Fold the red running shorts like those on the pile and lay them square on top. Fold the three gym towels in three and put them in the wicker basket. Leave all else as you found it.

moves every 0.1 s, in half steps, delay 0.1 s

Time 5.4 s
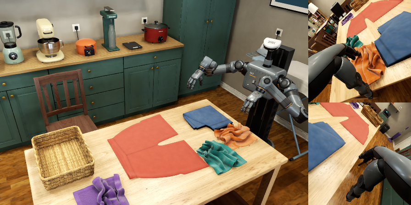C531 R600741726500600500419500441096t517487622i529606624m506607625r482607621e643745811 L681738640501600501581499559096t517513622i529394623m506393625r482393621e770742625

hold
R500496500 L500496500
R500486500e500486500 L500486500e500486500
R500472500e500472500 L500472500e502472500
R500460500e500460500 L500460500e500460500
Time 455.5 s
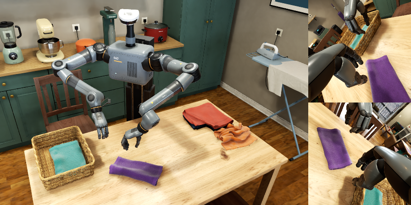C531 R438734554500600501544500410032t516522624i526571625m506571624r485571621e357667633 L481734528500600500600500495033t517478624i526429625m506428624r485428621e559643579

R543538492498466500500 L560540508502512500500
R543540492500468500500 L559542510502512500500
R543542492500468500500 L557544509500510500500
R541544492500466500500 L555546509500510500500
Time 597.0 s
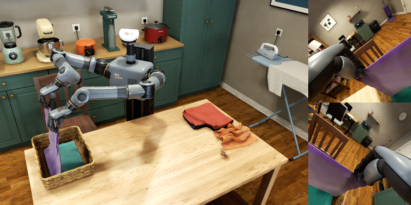C531 R358694565484598492413482454000t515534624i524550625m506551626r487547621e346658663 L384696514478597488585525546000t516462624i524447626m506448625r487452621e497665567

R531532517505500492500 L533532517507500491500
R531532517505500492500 L533534515507502491500
R531534515505500490500 L531534515505502490500
R531536515505500490500 L529536517505500490500
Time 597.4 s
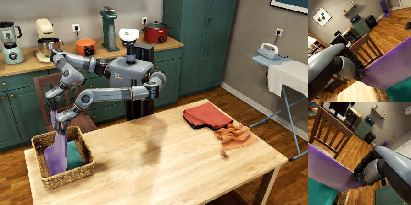C531 R364701568490599495412489454000t515534624i524550625m506551626r487547621e346659663 L391703518485598492587517546000t516462625i524447626m506448625r487452621e504666566

R529536515505500490500 L529536515505500490500e520498498
R529536515505498492500 L529536515505500490500
R529536517505500490500 L529534515505500490500
R529536517505500490500 L529536515505500490500
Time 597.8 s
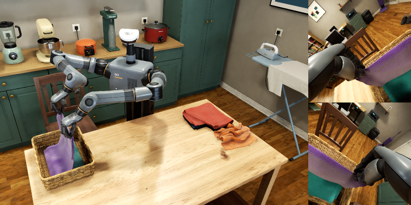C531 R371709572496600498412496453000t515534624i524550625m506551626r487547621e346661662 L397711521491599495588510546000t516462625i524447626m506448625r487452621e508667565

R527536515505500490500 L529536515505500488500
R527538515505500490500 L527538515505500488500
R527536515505500490500 L527538513507500489500
R527538515505500490500e500502496 L527536513507500491500
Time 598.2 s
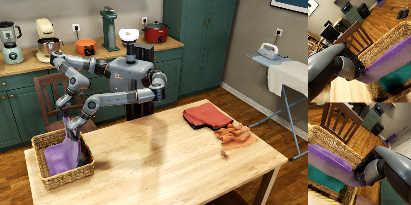C531 R377717575503600502412504453000t515534624i524550625m506551626r487547621e345663662 L404719525499600499588501547000t516462625i524447626m506448625r487452621e512668565

R527538513505500490500 L527536515505500490500
R527538513505500490500 L527538515505500488500
R525538514505500490500 L525540512505500488500
R523538514505500490500 L523538512505500490500
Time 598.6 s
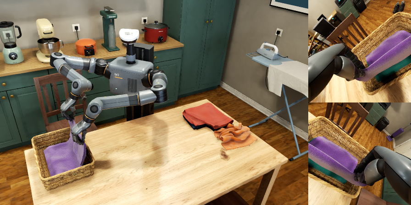C531 R383725578510599505412512454000t515534624i524550625m506551625r487547621e345664660 L410727528507600503588493547000t516462625i524447626m506448625r487452621e514670564

R521534512505500490500 L521534512505500490500e504498500
R519528510505500492500 L519528510505500492500e502496500
R513522507503500494500 L513520507505500494500e504502500
R509516507 L510514505502500496500
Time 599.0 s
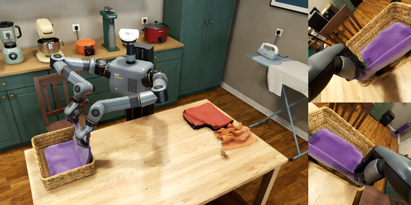C531 R388733581516598509413519454000t515534624i524550625m506551625r487547621e345667659 L414734531513599507587485546000t516462625i524447626m506448625r487452621e516671564

R504506504500500498500
hold
R500498500 L500500500
hold
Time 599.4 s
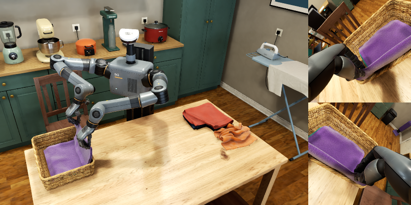C531 R389735582518598509413520454000t515534624i524550625m506551625r487547621e345668659 L416736531515599508587483546000t516462625i524447626m506448625r487452621e516671564

R500500500
hold
hold
R500500500
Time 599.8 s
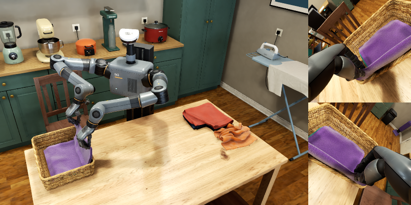C531 R389735581518598509413520454000t515534624i524550625m506551625r487547621e345668659 L416736531515599508587483546000t516462625i524447626m506448625r487452621e516671564

L502500498
hold
R500500500
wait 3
R496502500500500502500 L494502497
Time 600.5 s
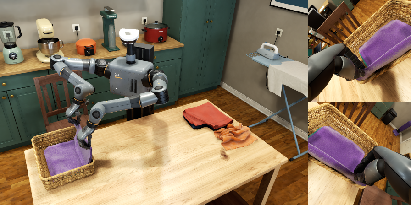C531 R389735581518598509413520454000t515534624i524550625m506551625r487547621e345668659 L416737531515599508587483546000t516462625i524447626m506448625r487452621e516671564

R490506495500500504500 L490504495498500502500
R483508492497498506500 L485508493498500504500
R477510490495498508500 L479510488497500506500
R471512487495500510500 L473512485495500510500
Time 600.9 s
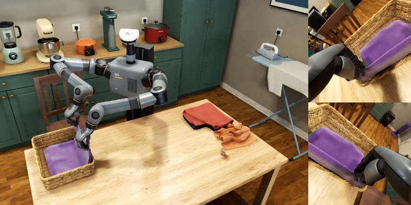C531 R387736580515599508413517453000t515534624i524550625m506551625r487547621e345668658 L413738530513599507587485547000t516462625i524447626m506448625r487452621e514672564

R467512485495500512500 L467510483493502511500
R465508483493500513500 L466510481495500510500
R464506481493500513500 L464508481495500510500
R463508483493500511500 L464506481495500512500
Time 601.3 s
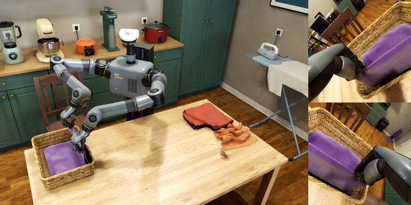C531 R379738576506600504412507453000t515534624i524550625m506551626r487547621e344670658 L406740526506600503588493547000t516462625i524447626m506448625r487452621e510676564

R463508483493500511500 L464506481493500511500
R463508483495500512500 L466508481493500509500
R463512483495500510500 L466512481495500508500
R463514483495500508500 L466514481497500508500
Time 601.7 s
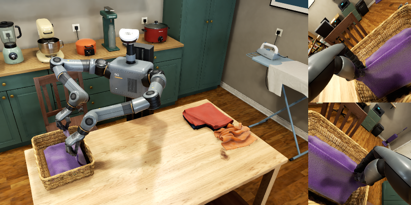C531 R371740572498600499412498453000t515534624i524550625m506551626r487547621e344672658 L398742522499600499588502547000t516462624i524447626m506448625r487452621e505680564

R463516483495500508500e500502498 L465516483495500508500
R465518485497500508500 L467518483495500508500
R467518485495500508500 L469520483495500508500
R469524485495500508500 L469522483495500508500
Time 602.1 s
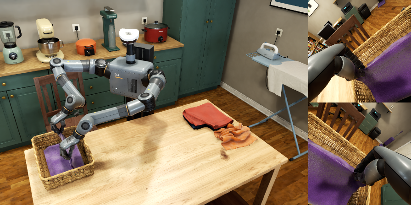C531 R364744568493600497412492453000t515534624i524550625m506551626r487547621e344673658 L390746518493600496588507547000t516462624i524447626m506448625r487452621e498684565

R471526485495500508500 L471526483495500508500
R471530487497500508500 L473530483495500508500
R473532487495500506500 L475530486495500508500
R475534488495500506500 L477532488495500508500
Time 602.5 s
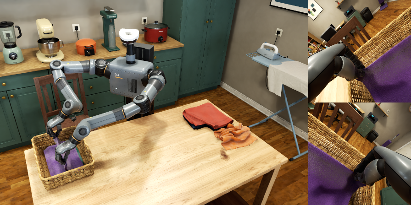C531 R357750564488599494413486453000t515534624i524550625m506552626r487547621e344676656 L384751514488599493588514546000t516462624i524447626m506448625r487452621e491689568

R477536490495500508500 L479534488495500508500
R479536492495500510500 L479536488495500508500
R481538492495500508500 L481538488495500508500
R483538492495500508500e505518486 L483538490495500508500
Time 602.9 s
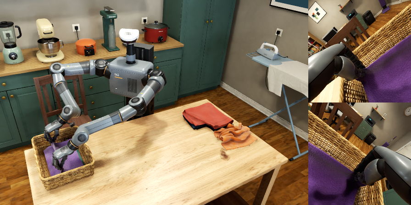C531 R352757562482598491414480454000t514534624i524550625m506552626r487547621e344681654 L379759512483598491587520546000t516462624i524447626m506448625r487452621e484696572

R484540495495500508500e505518484 L487540491495500508500
R490536497497500508500 L493536493495500508500
R496532500 L498530498
R500522502498500502500 L502522498
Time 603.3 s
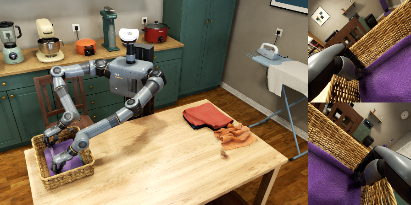C531 R350764560478597489415475454000t514534624i524550625m506552626r487547621e345685651 L376766510478597488586525545000t516462624i524447626m506448625r487452621e478702577

R500516502 L502514500
L500508500
R500504502
hold
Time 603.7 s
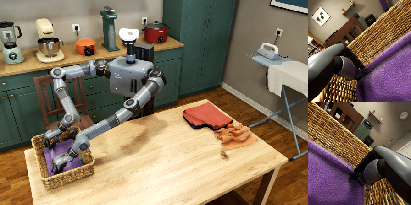C531 R350768560477597487415474455000t515534624i524550625m506552626r487547621e346687651 L376769510477597487586526545000t516462624i524447626m506448625r487452621e476704579

L502502500
R500502502
hold
L500502498500500502500
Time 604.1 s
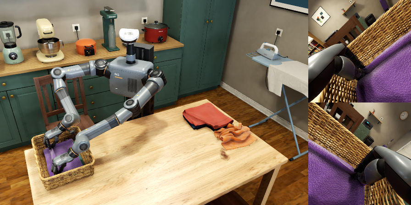C531 R350768560477597487415474455000t515534624i524550625m506552626r487547621e346687651 L376769510477597487585526545000t516462624i524447626m506448625r487452621e476704579

R498500500500500502500
R496500500500500504500 L498502498498500502500
R494500499500500504500 L496502498498500504500
R494502499498500504500 L496502498498500504500
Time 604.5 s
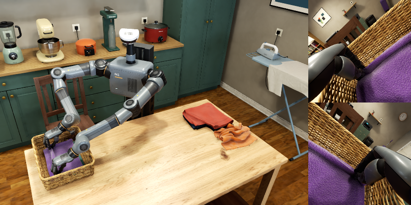C531 R349768560475596487415472455000t515534624i524550625m506552626r487547621e346687650 L376769510476596486585528545000t516462624i524447626m506448625r487452621e476704579

R494502499498500504500 L498500498498500504500
R496500502498502504500 L498500498498500504500
R498500502
R498502502500500502500
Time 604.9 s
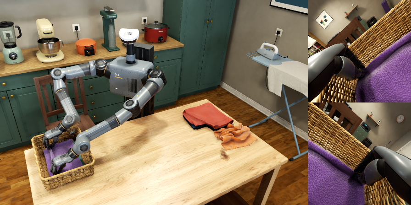C531 R348768560473595485416469456000t515534624i524550625m506552626r487547621e346688650 L375770510473595485584531544000t516462624i524447626m506448625r487452621e475705580

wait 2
R500500502
Rt507537483m500487493r500501500 Lt505464482
Rt505525490i499490496m500496496r499507501 L500498498500500502500t503476489i499513494m500503497r499493501
R498500500500500502500t503502498i501509501m500512500r498520502 L498498498t501501498i501492500m500489500r499483501
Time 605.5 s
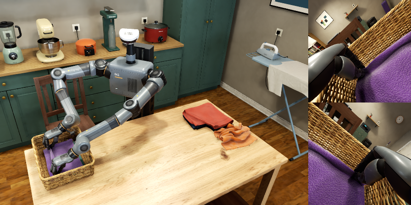C531 R348768560472595485416468455000t515534624i524550625m506552626r487548621e346688650 L375770510473595485584531544000t516462624i524447626m506448625r487452621e475705580

R496500500t502485500i502522501m500521499r498528501 L498500498500500502500t500520500i502481500m500478500r498472502
R496500500500500502500t502481500i502524499m500518499r498520500 L498498498498500502500t501523500i502480500m500480500r498481500
R498498500498500502500t500482500m500514498r499509498 L496498500498500504500i502483499m500486500r499491499
R498498498498500502500t500492500i501508499m500506500r500503498 Li501493499r500496498
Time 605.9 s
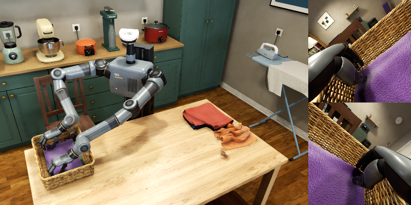C531 R347768559471594485417467455034t517521624i526572625m506572625r485574622e346688650 L374769509471594484584533544034t517479624i526428626m506427625r485427622e475705580

R498498498498500502500t500498500i500502500m500503500 L496498500500500502500t500505499m500498500
R498496498 L496496500500500502500
R498496500500500502500i500499500 L496496500r500499500
R496494500 L498496500498500502500
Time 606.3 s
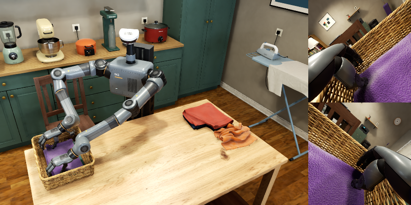C531 R347767559470594484417466456043t517517624i526576625m506576624r485576621e346689650 L373769509469594484583535544044t517484623i526424625m506424625r485424621e474705581

R496494498500500502500 L496494500t500501501
R496494498498500502500 L498494498500500502500t500500501
R498492498498500504500 L496492500500500502500t500499501
R496492500 L496492498498500502500t500498500
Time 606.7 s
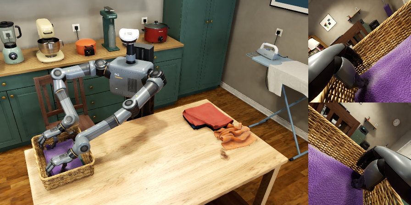C531 R346766559468593483418464456042t517517624i526576625m506576624r485576621e346688650 L373768508468593483582536544045t517485624i526424625m506424625r485424621e474705581

R498490498 L496490498t500498500
R498492498 L498490500500500502500t500498500
R498494500500500502500 L498494500500500502500
hold
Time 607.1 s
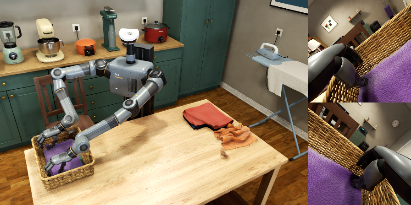C531 R345764558467593483418463456042t517517624i526576625m506576624r485576621e346688650 L372766508467593482582537543042t517483624i526424625m506424625r485424621e474705581

L500500500
hold
hold
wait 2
R502492500500500498500 L502492500500500498500
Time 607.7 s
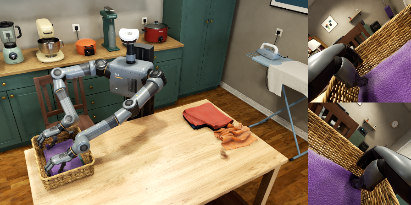C531 R345764558466593483418462456042t517517624i526576625m506576624r485576621e346688650 L372766508467593482582538543042t517482624i526424625m506424625r485424621e474705581

R504484502500500496500 L502484500502500496500
R506474503503500494500e497478506 L506474503502500496500e523478474
R508468503505500492500 L508466505503500494500e531474471
R512460505505500490500 L514460505505500490500
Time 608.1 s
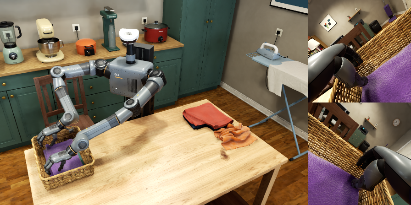C531 R346760559470594484417466456042t517517624i526576625m506576624r485576621e345685651 L373762508469594483583535544042t517482624i526424625m506424625r485424621e476702578

R513456507505500490500 L515456509507500491500
R515456509505502488500 L517456512507500489500
R519458510507502487500 L519458512507500487500
R523460512507500487500 L523460512507500487500
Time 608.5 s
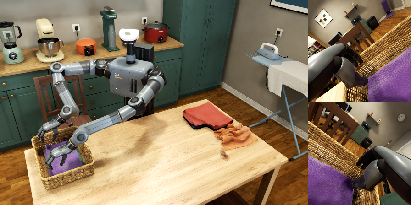C531 R349751560477597488415474455042t517517624i526576625m506576624r485576621e344680654 L376753510477597487585526545042t517482624i526424625m506424625r485424621e483696572

R527464513507500487500 L527462513507500487500
R529464515507500487500 L529464515507500487500
R531466517507500487500e501470508 L531464517507500485500
R535468517507500485500e501472508 L534468519507500485500
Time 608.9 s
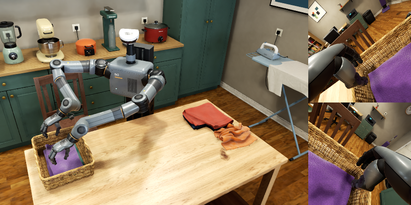C531 R356744564487599493413485454042t517517624i526576625m506576624r485576621e344676657 L382746513487599492587515547042t517482624i526424625m506424625r485424621e488689569

R537470517507500485500 L536470519507502487500
R535476517507500489500 L535476517507502489500
R531480515507500491500 L529480515507500491500
R523486512505500492500e502494500 L523488514505500492500e514478495
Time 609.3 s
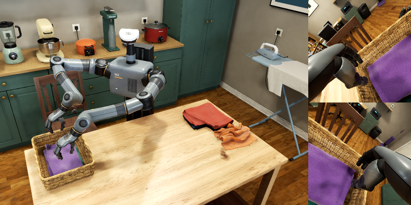C531 R362738567495600497412495453042t517517624i526576625m506576624r485576621e344671659 L389740517495600497588506546042t517482624i526424625m506424625r485424621e495683566

R515492509503500494500e500496504 L517492510503500494500
R508496505e500496502 L510496505502500496500
hold
R500500500
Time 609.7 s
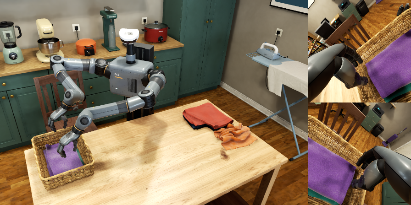C531 R366736569500600500412499453042t517517624i526576625m506576624r485576621e344670660 L393738519500600499588501547042t517482624i526424625m506424625r485424621e497679565

L498500500
R502500500t500503500i500497500m500498500r500498500 L500498500t500497500i500503500m500503500r500502500
R506496497500496500500t500505500i500495500m500495500r500495500 L508496499500498500500t500495500i500505500m500505500r500505500
R513494489500492500500t500505500 L519494494500496500500t500499500i500501500m500501500
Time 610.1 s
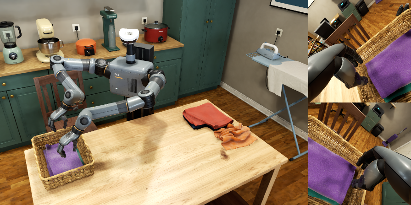C531 R366736569500600500412500453039t517519624i526574625m506575624r485575621e344670660 L393738519500600500588500547039t517481624i526426625m506425625r485425621e497679566

R524490484500490500500t500504500m500499500 L529490489500496500500t500491498i500505499m500503499
R530486479500486500500t501513497i499492498m500497499 L540488484500494500500t500498500i500502500m500502500
R539484473500480500500t500502500i500498500m500499500 L552484481500492500500t500494499i500505499m500503499
R545484468500476500500t500498500i500501500 L560482478500490500500t501486497i499509498m500505499
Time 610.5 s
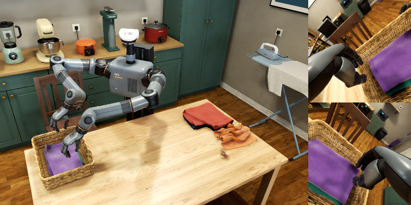C531 R371734565500600500417500445024t517528622i525567624m506571624r485571621e345669657 L400736516500600499586500550029t517475623i526430624m506429624r485429621e502678564

R549484466500474500500 L562484478500490500500t500502500i500499500m500500501
R547486468500476500500i500502500 L562486478500490500500m500499501e550484499
R545490468500476500500 L562490478500490500500
R547492468500476500500e513494471 L560492478500490500500
